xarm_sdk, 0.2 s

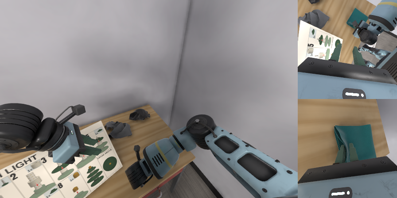R 393 -42 831, 58 -32 -75, 22 -82 53, 14. L 324 163 1114, 27 -40 -88, -82 -57 1, 36. Base. Head -6 34. Camera 112 -9 1452, 82 -8 -57, -10 -100 0
right.set_servo_cartesian([393.2, -41.6, 830.7, 144.8, -24.0, 31.2])
right.set_gripper_position(106)
left.set_servo_cartesian([323.9, 162.6, 1114.0, 179.6, -28.5, -55.1])
left.set_gripper_position(277)
base.move(0.0, 0.0, 0.0)
head.move(-5.7, 34.4)

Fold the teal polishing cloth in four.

right.set_servo_cartesian([389.8, -37.6, 834.3, 144.8, -24.2, 31.2])
base.move(-0.1, 0.1, 0.0)
